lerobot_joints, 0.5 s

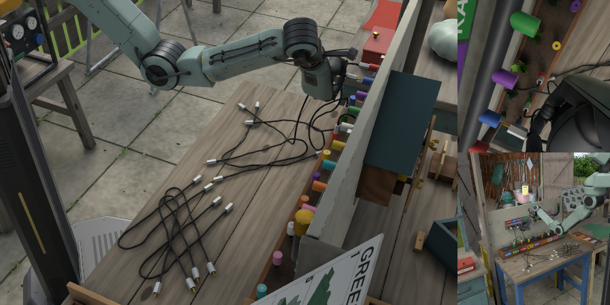R joints 35 38 80 35 -100 123, 741 -258 288, 80 53 -26, -21 -15 -97, 0, tips 22 46 130, 25 65 132, 8 53 76, -13 51 68. Torso joints 767. Base. Camera 163 -1175 980, 21 70 -68, 96 -29 0
{"j1.pos": 35.2, "j2.pos": 38.4, "j3.pos": 80.0, "j4.pos": 35.5, "j5.pos": -99.9, "j6.pos": 122.9, "grip.pos": 0, "thumb_x.pos": 22.1, "thumb_y.pos": 46.4, "thumb_z.pos": 129.5, "index_x.pos": 24.7, "index_y.pos": 64.8, "index_z.pos": 132.0, "middle_x.pos": 8.4, "middle_y.pos": 53.4, "middle_z.pos": 75.6, "ring_x.pos": -13.4, "ring_y.pos": 50.6, "ring_z.pos": 67.6, "t1.pos": 766.6, "forward.pos": 0.0, "left.pos": 0.0, "turn_left.pos": 0.0}

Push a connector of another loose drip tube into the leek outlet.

{"j1.pos": 35.4, "j2.pos": 40.0, "j3.pos": 76.8, "j4.pos": 35.4, "j5.pos": -98.7, "j6.pos": 121.8, "grip.pos": 0, "thumb_x.pos": 27.5, "thumb_y.pos": 74.4, "thumb_z.pos": 108.9, "index_x.pos": 31.7, "index_y.pos": 36.7, "index_z.pos": 108.7, "middle_x.pos": 8.4, "middle_y.pos": 53.4, "middle_z.pos": 75.5, "ring_x.pos": -13.3, "ring_y.pos": 49.9, "ring_z.pos": 68.2, "t1.pos": 766.6, "forward.pos": 0.0, "left.pos": 0.0, "turn_left.pos": 0.0}
